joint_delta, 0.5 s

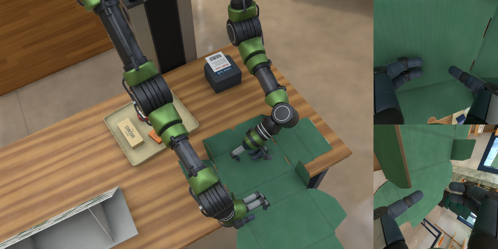R joints -3 35 44 12 -69 -88, 696 -55 77, 15 78 -60, -10 62 78, 45, tips 0 -31 130, 12 31 131, -12 31 131. L joints -8 9 73 59 -83 84, 494 20 12, -2 -32 -95, -8 -94 32, 45, tips 0 32 130, 12 -30 131, -12 -30 131. Torso joints 690. Base. Camera 940 -318 1141, -51 17 -84, 46 88 -10

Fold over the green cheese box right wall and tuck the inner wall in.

R494415671492400529501t500500500i500500500m500500500 L505505468516501474510t500500500i500497504m500483505 T499 B500500500
